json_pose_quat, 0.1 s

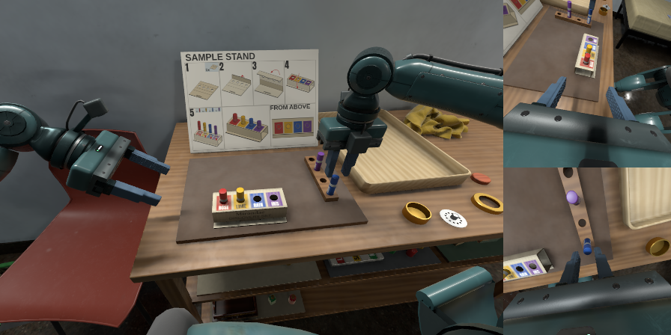R 393 -318 100, 0 -1 -100, -22 -98 1, 27. L 444 53 125, -17 -78 -60, -98 20 2, 75. Base. Head -18 40. Camera 110 -26 409, 73 -24 -64, -31 -95 0
{"right": {"position": [0.393, -0.318, 0.100], "rotation": [0.004, 0.994, -0.108, -0.001], "gripper": 0.027}, "left": {"position": [0.444, 0.053, 0.125], "rotation": [0.352, 0.569, -0.691, 0.275], "gripper": 0.075}, "base": [0.000, 0.000, 0.000], "head": [-0.313, 0.698]}

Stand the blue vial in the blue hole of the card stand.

{"right": {"position": [0.392, -0.318, 0.080]}, "head": [-0.311, 0.697]}
